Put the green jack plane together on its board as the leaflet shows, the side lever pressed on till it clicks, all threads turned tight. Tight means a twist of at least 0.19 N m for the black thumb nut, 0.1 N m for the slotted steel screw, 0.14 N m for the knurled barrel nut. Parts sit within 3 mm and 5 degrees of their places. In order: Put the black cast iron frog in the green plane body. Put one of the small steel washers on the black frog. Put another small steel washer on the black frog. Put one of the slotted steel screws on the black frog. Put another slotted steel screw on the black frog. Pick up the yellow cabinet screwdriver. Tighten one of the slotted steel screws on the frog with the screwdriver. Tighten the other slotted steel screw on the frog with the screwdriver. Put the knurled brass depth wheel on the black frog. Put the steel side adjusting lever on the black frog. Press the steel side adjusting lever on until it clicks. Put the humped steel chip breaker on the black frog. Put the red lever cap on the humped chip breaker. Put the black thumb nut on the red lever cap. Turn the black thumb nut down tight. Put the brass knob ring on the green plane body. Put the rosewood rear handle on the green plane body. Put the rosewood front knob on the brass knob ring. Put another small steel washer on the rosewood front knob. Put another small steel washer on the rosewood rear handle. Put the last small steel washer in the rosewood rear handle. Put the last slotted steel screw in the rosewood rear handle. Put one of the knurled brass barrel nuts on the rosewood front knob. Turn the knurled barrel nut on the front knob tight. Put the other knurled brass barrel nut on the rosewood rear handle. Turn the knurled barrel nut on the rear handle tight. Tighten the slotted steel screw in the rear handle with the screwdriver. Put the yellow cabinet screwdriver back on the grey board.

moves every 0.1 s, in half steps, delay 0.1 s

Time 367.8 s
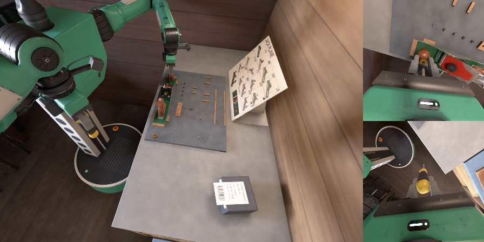C554 R437597317500600501579500438028e385575247 L490660454499600500512500401025e463592541

L498498500500388500500
L496500501502388500500e505496497
L498498502502390500500
L498498500500390498500
L498500500500390498500e502498498
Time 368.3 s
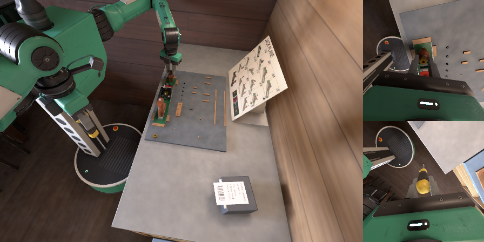C554 R437597317500600501579500438028e385574247 L490660454499600501596501472025e463593541

L498498502500390500500
L498498500500388500500
L498498500500390500500
L498498500500390500500e503494497
L498498502500388500500
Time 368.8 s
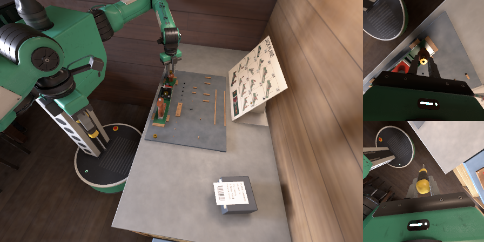C554 R437597317500600501579500438028e385574247 L490660454499600500579500561025e463593541

L498498500500388500500
L496500499500390500500
L498500500502388500500e504494499
L498498500502388500500
L498496500500390498500
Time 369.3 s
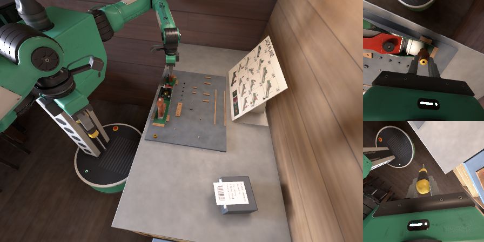C554 R437597317500600501579500438028e385574247 L490660454499600501484499599025e463592541

L498498500500390498500
L498500502500390500500e503500497
L498498502500388500500
L498498500500414498500
L498498500500458498500
